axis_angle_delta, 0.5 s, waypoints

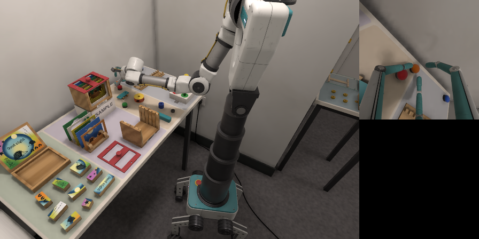R 667 -443 849, 58 -49 -65, -31 -87 38, 42, tips 0 -27 199, 24 14 200, -24 14 199. Base. Camera 180 680 1595, 5 -74 -68, -99 -11 4

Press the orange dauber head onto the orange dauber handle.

position: 1.1 -1.1 -2.7; rotation: 0.99 -0.12 0.00 0.8; gripper: 4.1; thumb: 0.0 0.0 0.0; index: 0.0 0.0 0.0; middle: 0.0 0.0 0.0
base: 0.0 0.0 0.0
